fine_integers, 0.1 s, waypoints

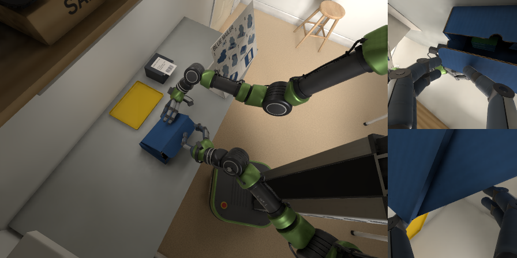R 617 -170 884, 31 85 -42, -37 52 77, 96, tips 0 -57 146, 12 56 147, -12 56 146. L 487 -103 942, 46 -75 -47, 74 62 -27, 34, tips 0 26 145, 12 -25 146, -12 -26 147. Base. Camera 492 170 1617, -2 -39 -92, -98 -17 9
61719,-16992,88406,-2368,22973,13266,9561,0,-5687,14558,1151,5596,14659,-1152,5572,14625,48739,-10276,94245,7508,20302,-8017,3450,0,2606,14542,1152,-2550,14650,-1151,-2558,14655,0,0,0

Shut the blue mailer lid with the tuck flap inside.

61751,-17004,88372,-2550,23035,13209,9537,0,-5617,14543,1152,5525,14659,-1152,5594,14670,49622,-10577,91527,7510,18464,-7827,3591,0,2763,14514,1151,-2586,14658,-1152,-2594,14663,7,16,0
